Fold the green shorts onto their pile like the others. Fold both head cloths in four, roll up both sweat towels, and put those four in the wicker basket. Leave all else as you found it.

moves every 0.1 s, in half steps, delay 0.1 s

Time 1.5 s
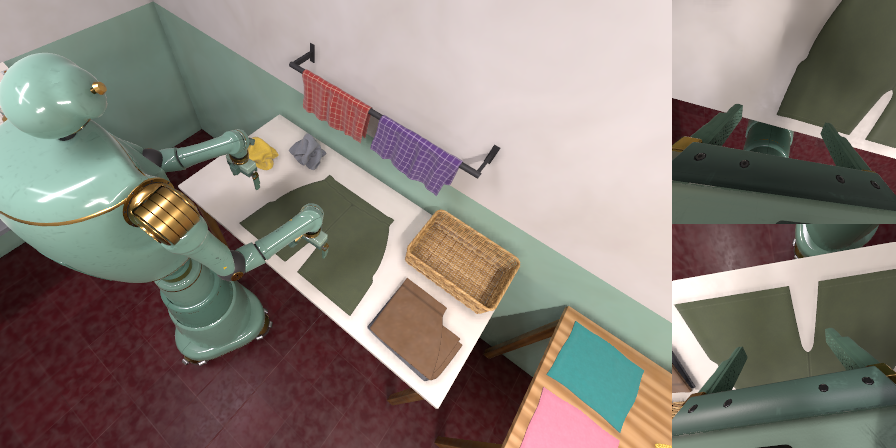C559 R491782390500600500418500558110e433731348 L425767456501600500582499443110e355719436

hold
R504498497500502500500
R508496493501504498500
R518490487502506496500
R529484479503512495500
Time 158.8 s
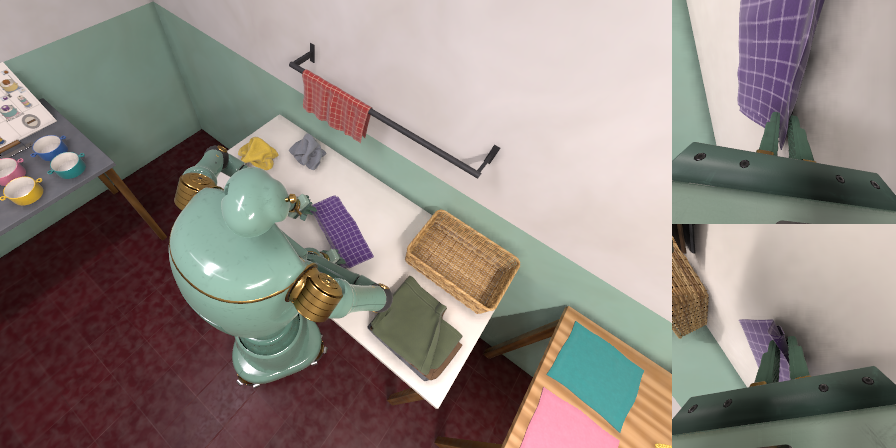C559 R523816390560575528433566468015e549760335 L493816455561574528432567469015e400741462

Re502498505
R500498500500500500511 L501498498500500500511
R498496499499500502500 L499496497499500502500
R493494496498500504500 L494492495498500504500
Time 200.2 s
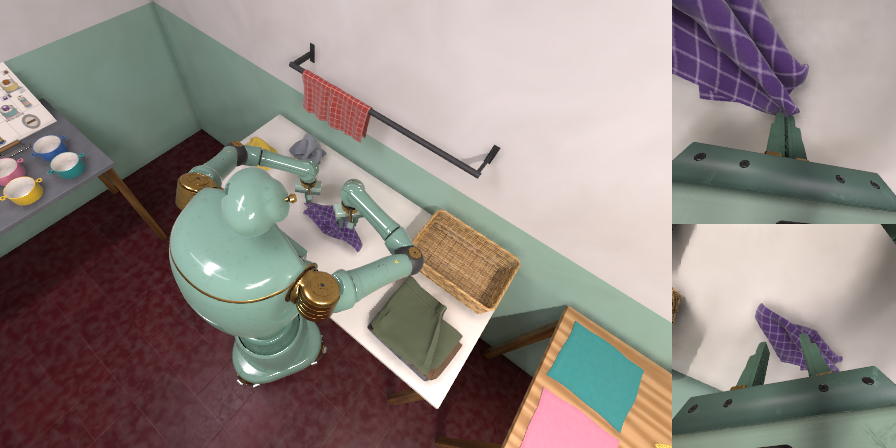C559 R526776412500600500401500483043e566722352 L487814468501600500401500513002e417736464

L500464500
L500474500
L500486500
hold
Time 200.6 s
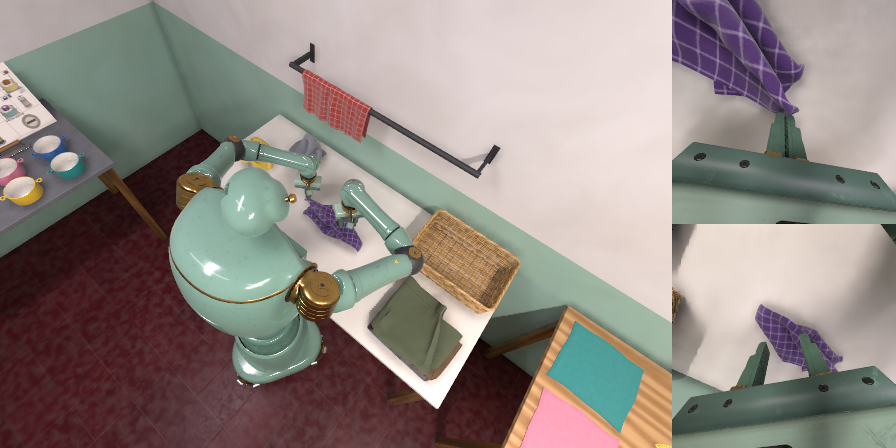C559 R526776412500600500401500483043e566722352 L487805468500600500401500513002e416731466

hold
hold
R501498498502498501500 L499494497500498500500
R502496496504498502500 L499484497500496500500
R504492493510496503500 L499472497500492500500
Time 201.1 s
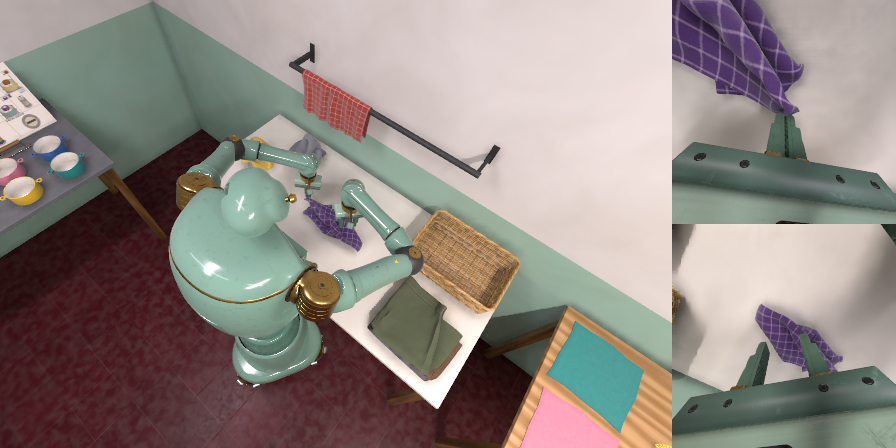C559 R526775412499600501402500482043e567723351 L486804468500600500401500512002e416731466

R505490491514494503500 L497458496502488501500
R508486488518492505500e514522455 L497444492499486502500
R509486487522492505500 L496434489499482502500
R509488487524490505500 L496430489500480500500
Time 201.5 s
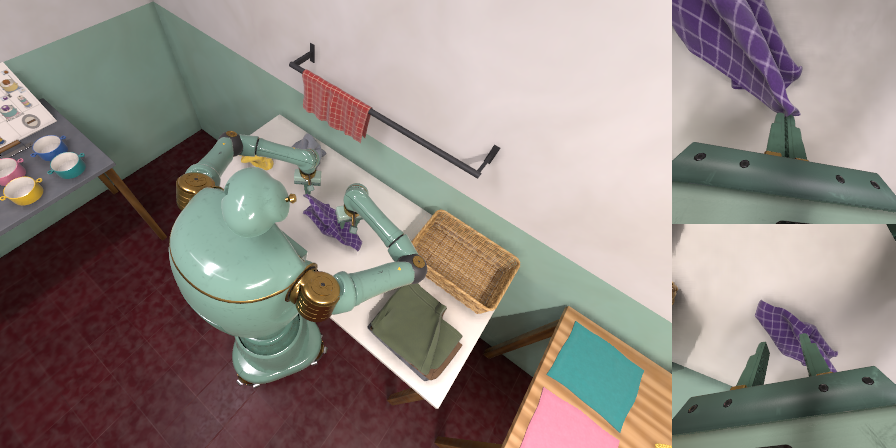C559 R527773410496599513403499477043e570727341 L486794467500600500400500502002e414724469

R506488488526490506500 L496428489500480500500
R501488489526490506500 L496428489499480502500
R498490490525490508500 L495426488499480502500
R497494492525490508500 L496426487499480502500
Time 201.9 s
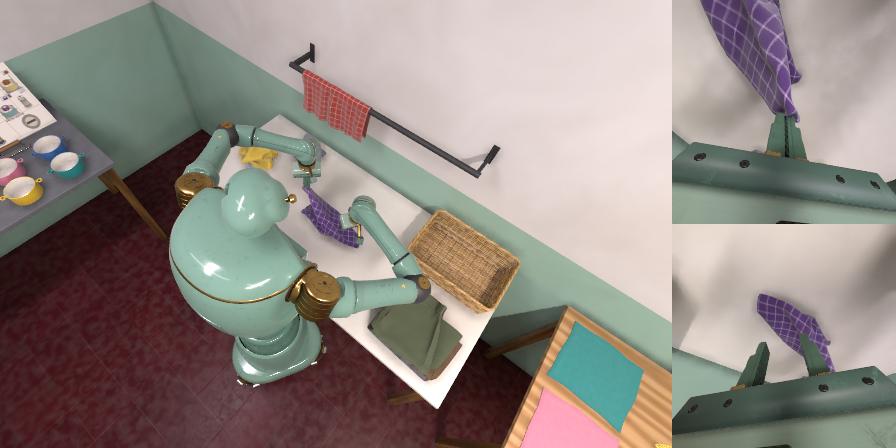C559 R528770407490594531405500470043e571731328 L485778465500600501401500487002e413715471

R494496495525492508500 L497428487500480500500
R489500495525492508500 L497428487504478496500
R488502494524494510500 L497428487509478491500
R488502492526494511500 L499428488511480488500
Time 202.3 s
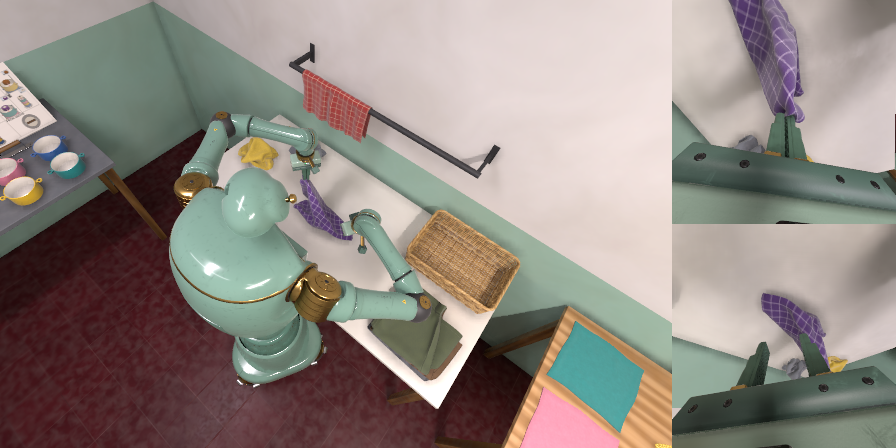C559 R527770406481586547407500464043e570736316 L484762462503600503404503471002e411705472

R490504493526494511500 L500428487511480488500
R488506492526494511500 L498428486513480488500
R488506492526494511500 L497428487513480487500
R488506492524494510500 L499428488513480487500
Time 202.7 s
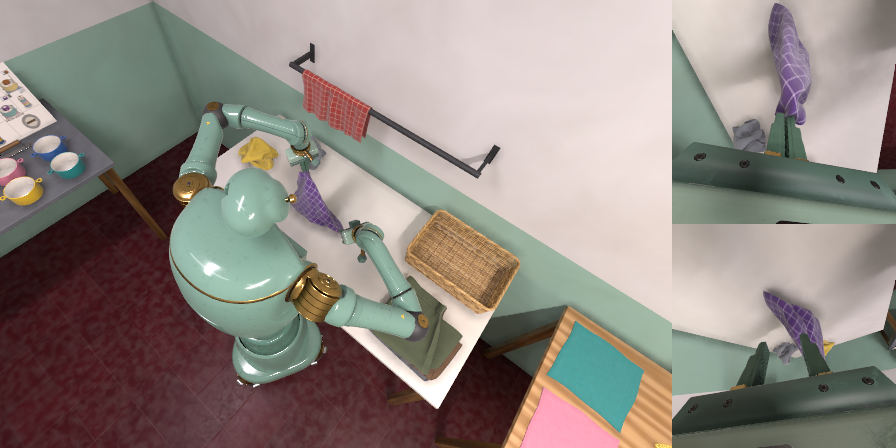C559 R524771404472574562409499459043e567739303 L484746459511598514411516458002e407694472

R488504492523494512500 L499428488513478487500
R488504492525494513500 L500428491512480486500
R490504493526494511500 L498426495512482486500
R488504494525496513500 L497426496510482485500
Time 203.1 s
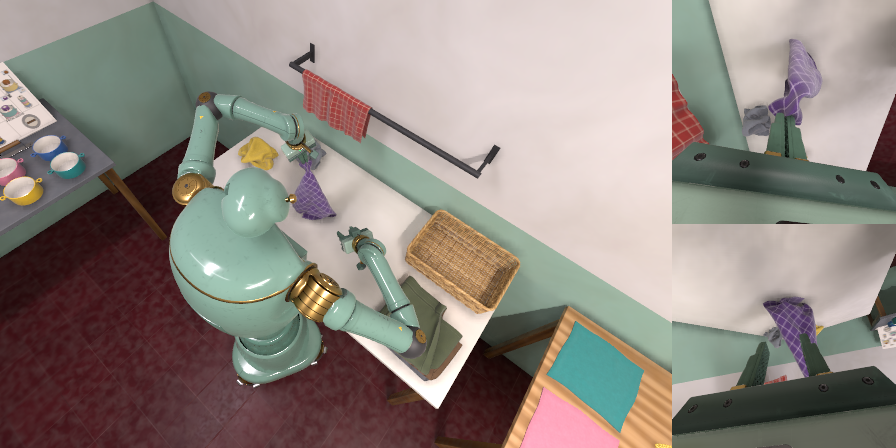C559 R522772403464560571410499455043e565740295 L484732457518595525420529448002e406686470

R486504497525496513500 L499426497508484484500
R483504498525496513500 L501426498509486482500
R483504498524498514500 L501426498509488482500
R482504500524498514500e489510490 L500426500507488481500
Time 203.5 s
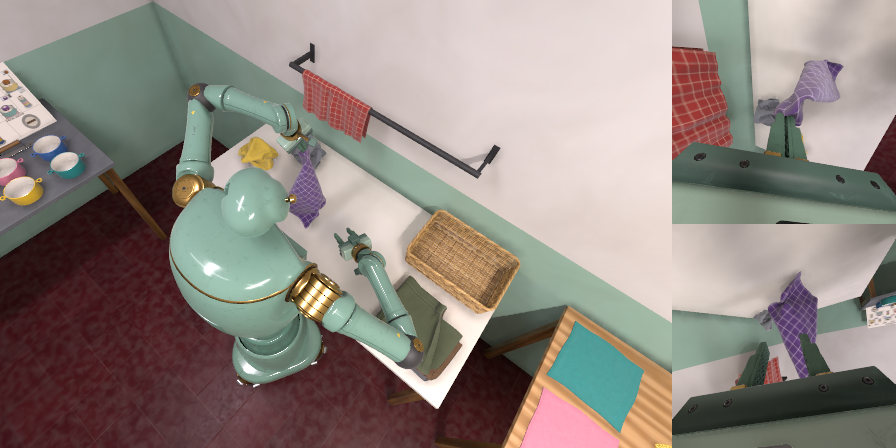C559 R518773402456540580412499452043e562741289 L484714456528589535433544441002e403674466

R482504500523498512500e479524492 L500428500506488483500
R484504501519498507500e470538489 L499438502507490486500
R487504503517498506500e462544487 L499452502505492489500
R493502501512498506500e467536490 L499466502504494493500
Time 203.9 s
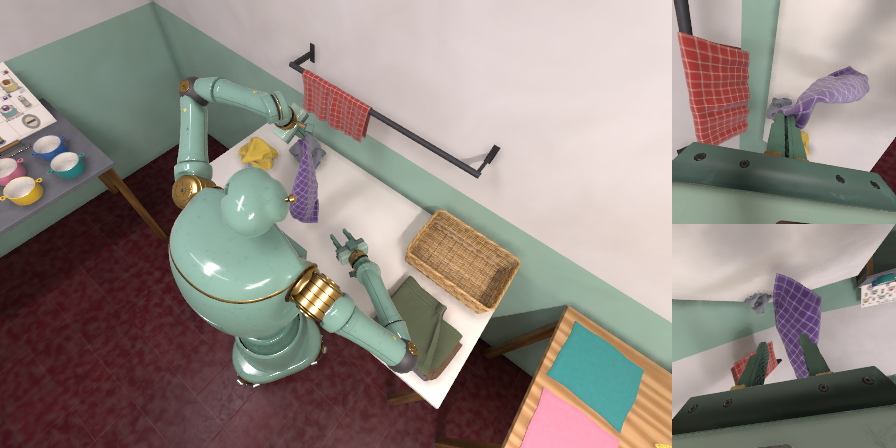C559 R515774402452523585413500451043e556748287 L484699456535584542444555438002e400668464

R496498500507500504500 L500480500503496495500
L500490500
hold
R498500499
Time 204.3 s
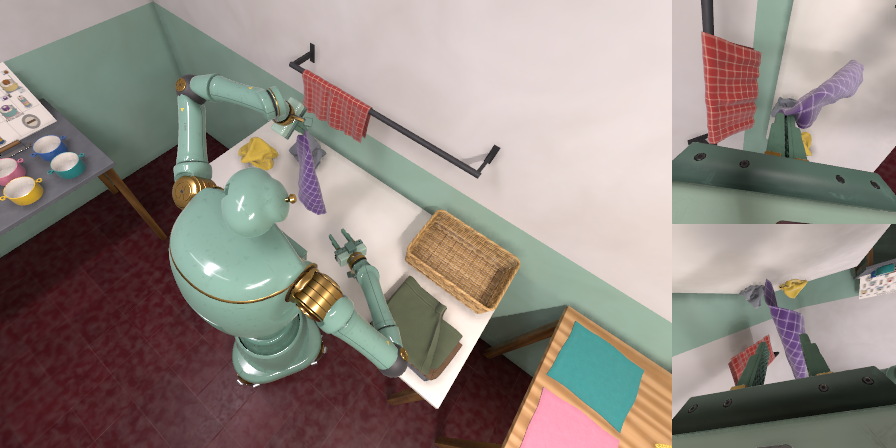C559 R514774403451518586413500451043e553750286 L484695457537582544447557437002e400667463

hold
hold
hold
hold
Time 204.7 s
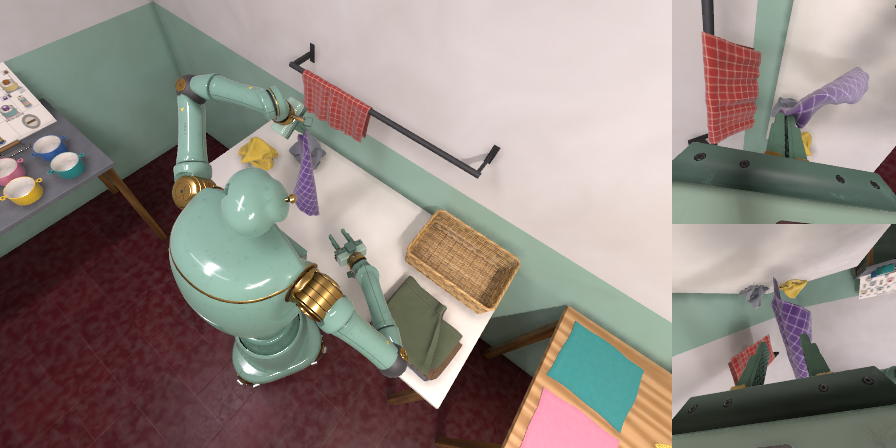C559 R514774402451518586413500451043e553751286 L484695457537582544447557437002e400667463

hold
hold
hold
hold
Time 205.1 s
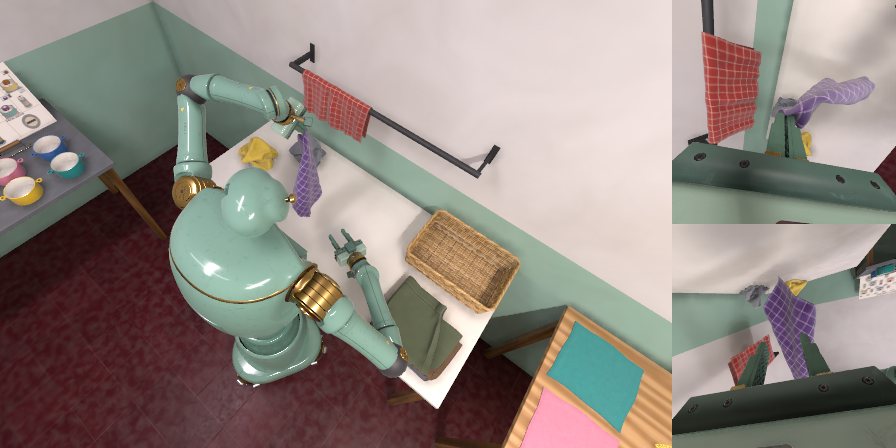C559 R514774402451518586413500451043e553751286 L484695457537582544447557437002e400667463

hold
hold
hold
hold
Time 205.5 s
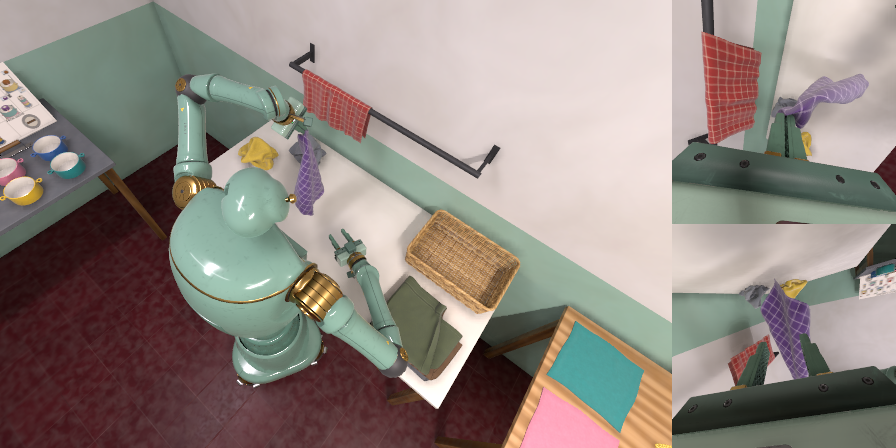C559 R514774402451518586413500451043e553751286 L484695457537582544447557437002e400667463

hold
hold
hold
hold
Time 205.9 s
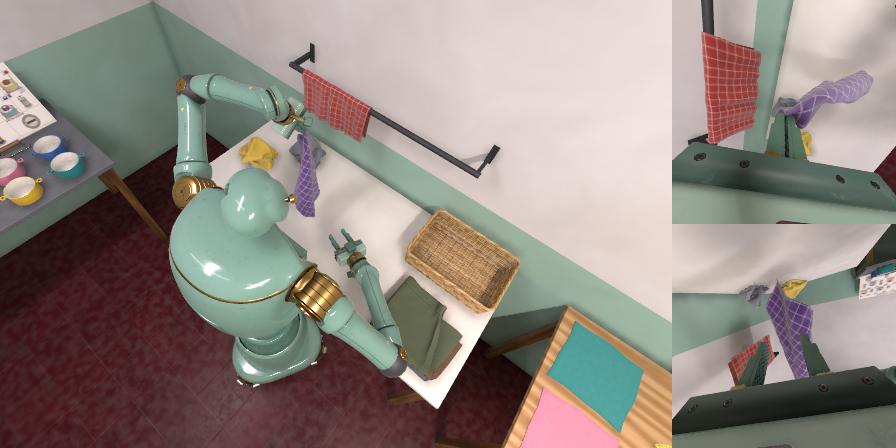C559 R514774402451518586413500451043e553751286 L484695457537582544447557437002e400667463

hold
hold
hold
hold
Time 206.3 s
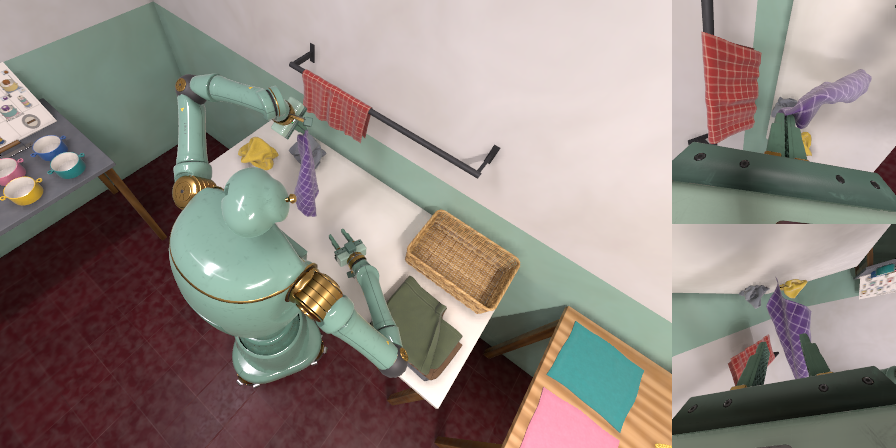C559 R514774402451518586413500451043e553751286 L484695457537582544447557437002e400667463

hold
hold
hold
hold
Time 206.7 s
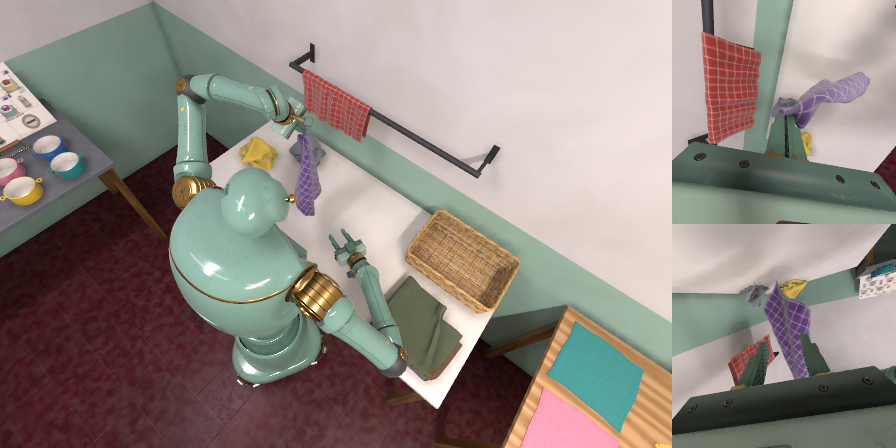C559 R514774402451518586413500451043e553751286 L484695457537582544447557437002e400667463

hold
hold
hold
hold
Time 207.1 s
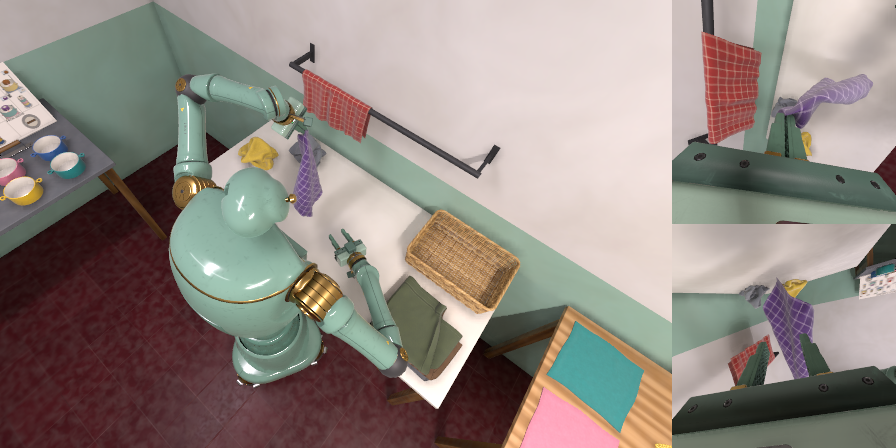C559 R514774402451518586413500451043e553751286 L484695457537582544447557437002e400667463

hold
hold
hold
hold
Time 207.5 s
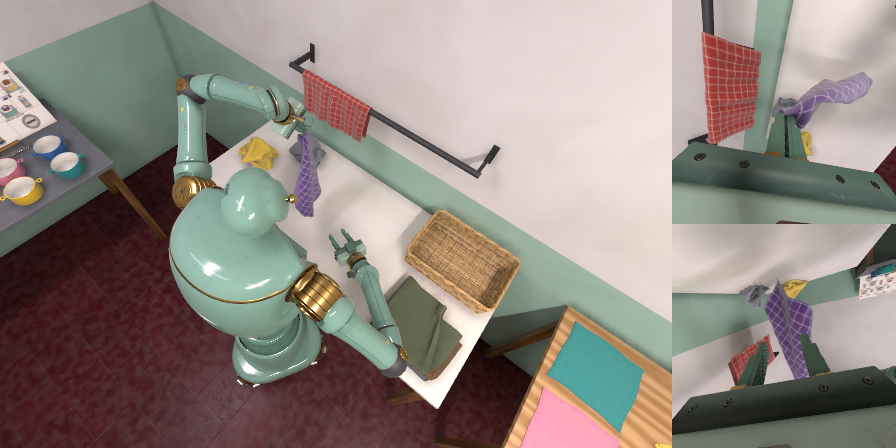C559 R514774402451518586413500451043e553751286 L484695457537582544447557437002e400667463

hold
hold
hold
hold
L501500498500502500500
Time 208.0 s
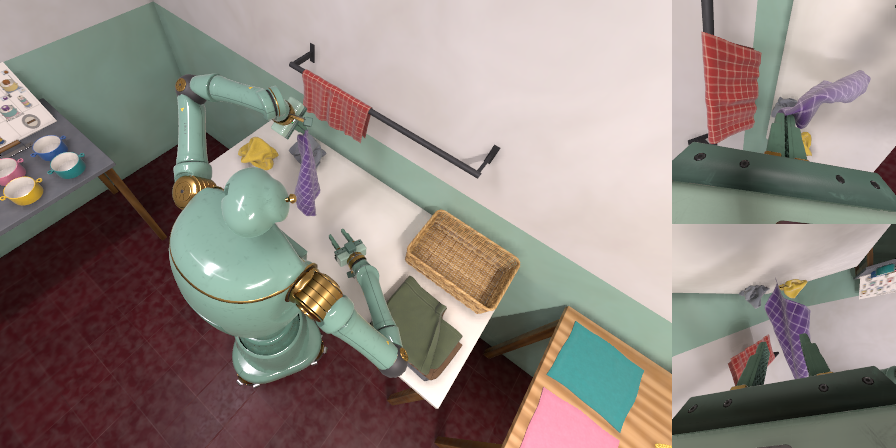C559 R514774402451518586413500451043e553751286 L484695457537582544447557437002e400667463

R504500497498500499500 L504500497502504501500
R507500495496500498500 L504500496503508504500
R513498493493502496500 L508500493504514506500
R517498488491502495500 L511500492505518507500
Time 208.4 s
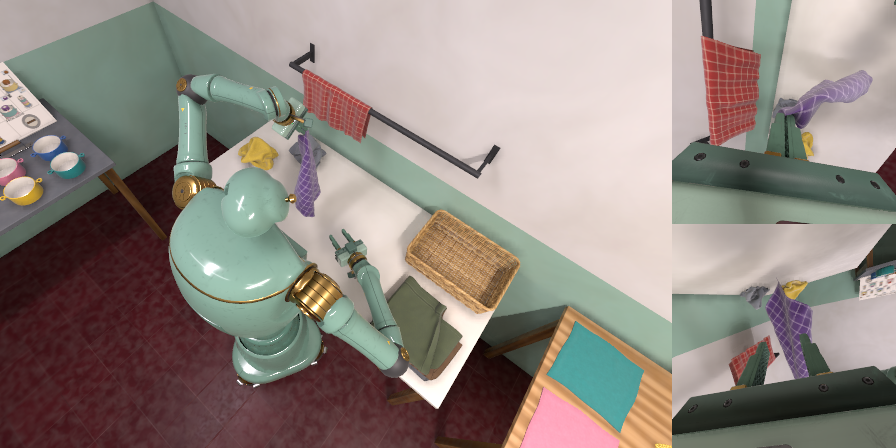C559 R515775402451519585413499451043e554749286 L484695456537582544444557440002e400667463

R518500487491502495500 L513500491507522508500
R520500488489502495500 L514500489506524510500
R522500487489504495500 L514500489506524510500
R521500486489504495500 L514500489506524510500
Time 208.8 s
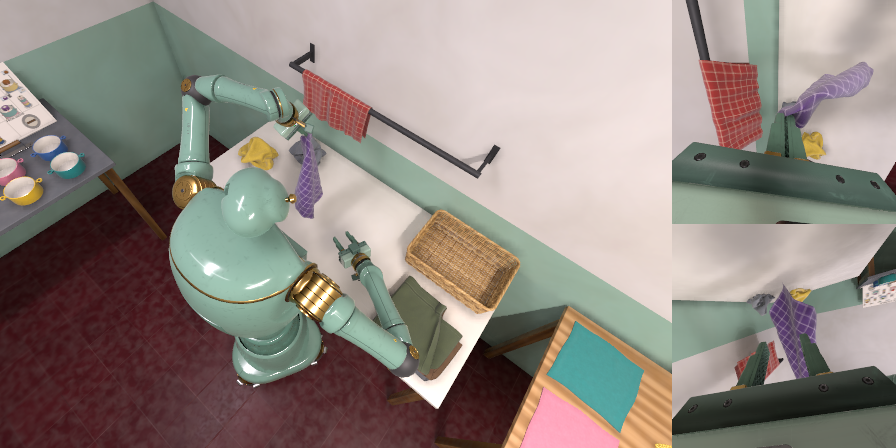C559 R520775399454528584412499453043e561738285 L488696454538583541430555454002e404668464

R521498486489504495500 L515500488506524510500
R521498486489502495500 L514500489506524510500
R520500488489502495500 L514500489508526511500
R520500488488504496500 L515500488508526511500
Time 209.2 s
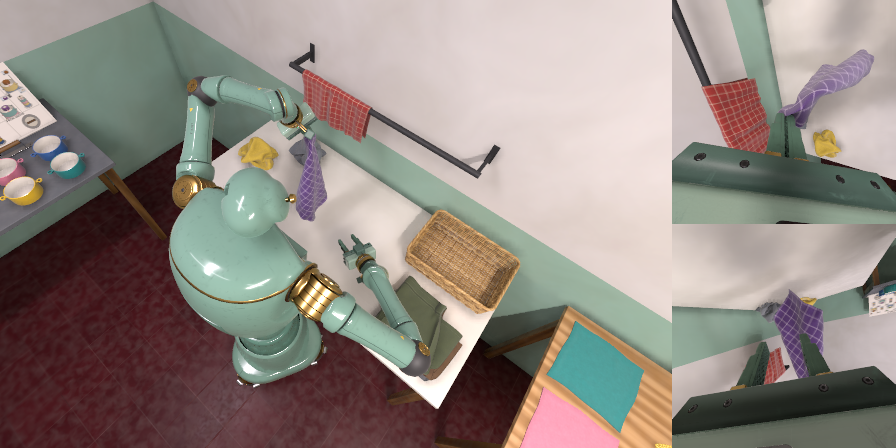C559 R524775396458537583411499455043e565730284 L491696452539584538418550472002e409669464

R520500488488504496500 L515500488506524510500
R520500488488502494500 L514502489506524510500
R520500488488502494500 L513502488506524510500
R519498489489504495500 L514500489506524510500
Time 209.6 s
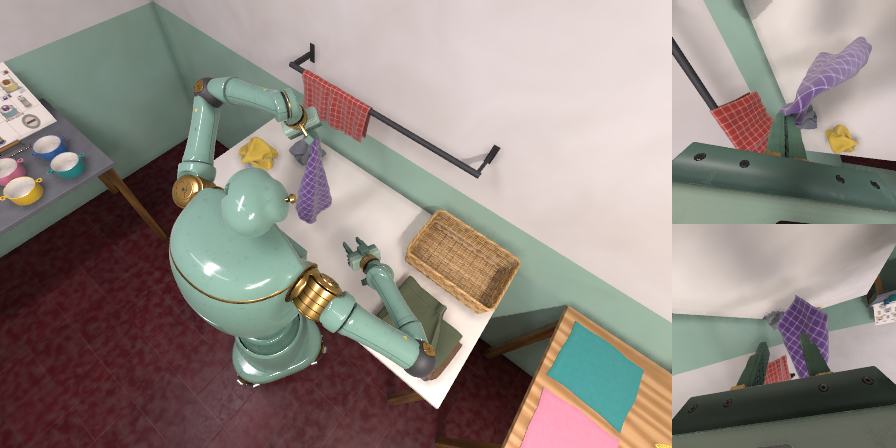C559 R528775394461545580410498457043e566726283 L494696449539585535411545488002e412670464

R519500489489504495500 L515500488506524510500
R518502487489504495500 L515500488507524508500
R517500488489504495500 L515500488507526508500
R517500488489502495500 L515500488506526510500
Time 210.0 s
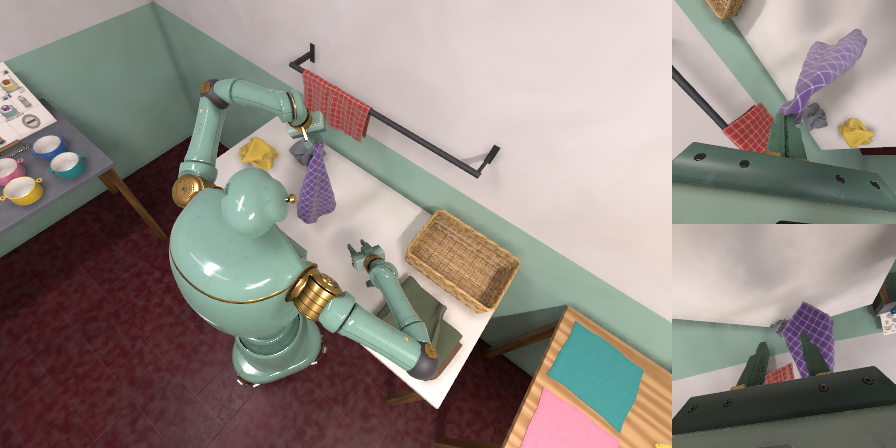C559 R533775391466554577408499461043e566722281 L498697446539586532408537510002e418672464

R519500489489502495500 L517500488506524510500
R519500489488504496500 L517500488507524508500
R516500490487504495500 L515500488505526507500
R516500490488504494500 L515500488505526507500
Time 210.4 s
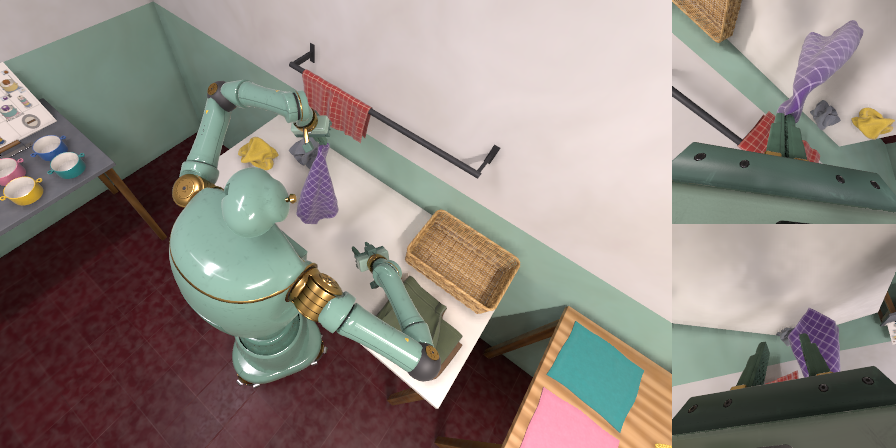C559 R537775388470562573407499463043e567720281 L502697444538588529409530530002e423673464

R516502490489504495500 L517502488507526508500
R516502490489504495500 L518502487507526508500
R516502490489504495500 L518500487505524507500
R514500489488502496500 L516500486505524507500
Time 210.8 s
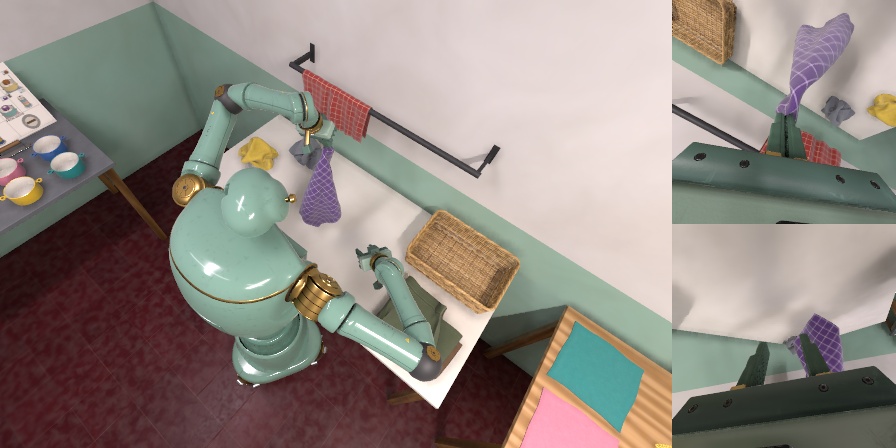C559 R541776386475569568406500466043e567719280 L506697441538589526415522548002e428675463

R513500491488502496500 L515500488507526508500
R515502492488504496500 L515500488507526508500
R515502492488504496500 L517500488506524510500
R513502491488504496500 L517500488506524510500
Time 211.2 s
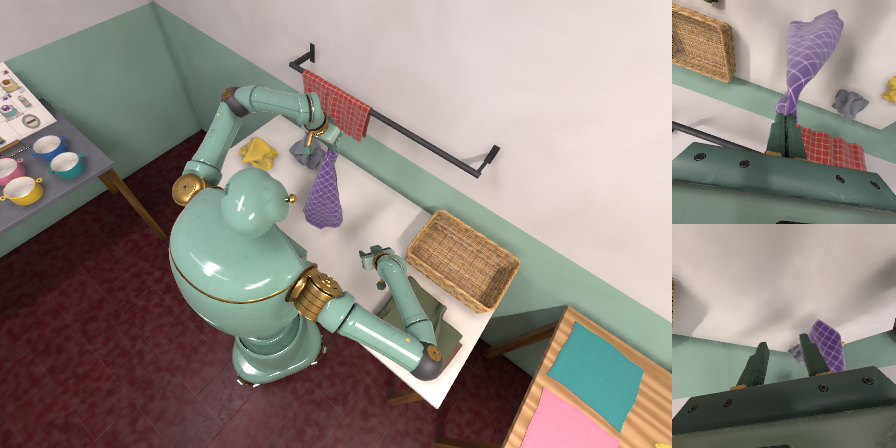C559 R545776384479576562405499468043e567718281 L510697438537590523425514565002e433676462

R513502491488504496500 L515500488505526507500
R513500491487504498500 L515500488505526507500
R513500491486502497500 L515502488507526508500e527510491
R513502491487502495500 L515502488507526508500e527512491
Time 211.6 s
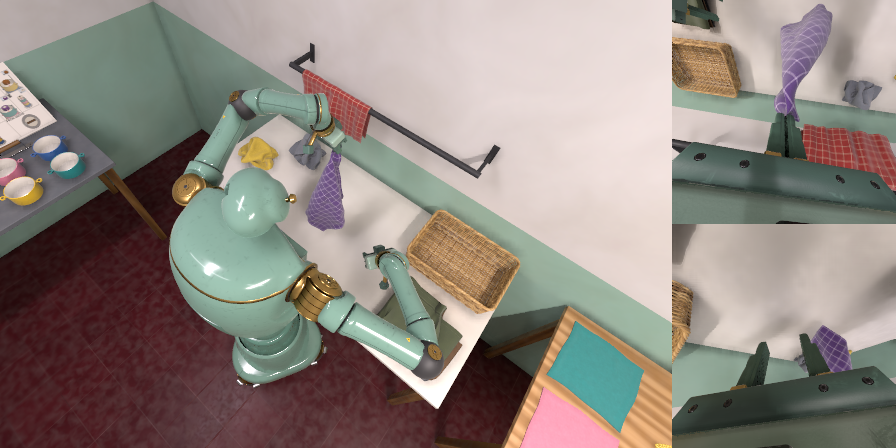C559 R547777383482581556404499471043e568718282 L513698436535592520437507577002e437677460

R513502493488504496500 L515500488505526507500e524512492
R513500493488504496500 L515500488504526504500
R513500493488504496500 L514502489504526504500
R513502493488504496500 L514502489505526507500
